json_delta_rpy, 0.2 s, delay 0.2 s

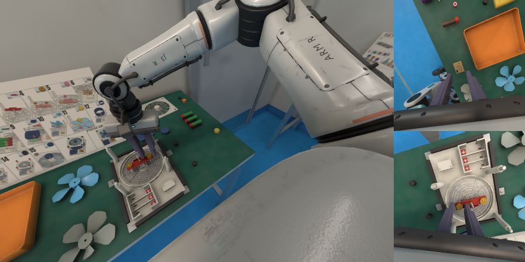R 451 -49 62, 0 0 -100, 38 93 0, 28. L 316 326 136, 0 0 -100, 98 -22 0, 39. Base. Head -34 46. Camera 137 -45 446, 58 -39 -72, -55 -83 0

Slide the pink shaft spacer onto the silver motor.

{"right": {"position": {"x": -0.4, "y": 0.2, "z": 0.1}, "rotation": {"roll": -0.1, "pitch": 0.1, "yaw": 25.8}}}
